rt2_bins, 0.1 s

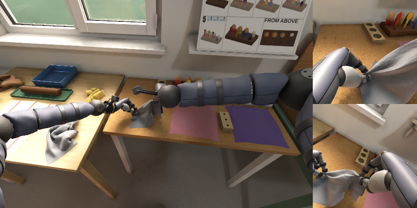R 582 56 170, 20 21 -96, 98 0 21, 0, tips 18 42 123, 21 57 126, 6 43 74, -10 40 66, -21 39 60. L 619 174 35, 2 -67 -74, -100 0 -2, 0, tips 15 -39 125, 16 -53 126, 6 -45 63, -10 -41 57, -22 -41 51. Base. Head 6 46. Camera 130 8 617, 69 7 -72, 10 -99 0

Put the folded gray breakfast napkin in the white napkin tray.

0 128 128 128 128 128 128 255 128 128 128 128 128 128 128 128 128 128 128 128 128 128 128 127 132 132 133 127 128 254 128 128 128 128 128 128 128 128 128 128 127 127 128 128 128 128 128 128 128 128
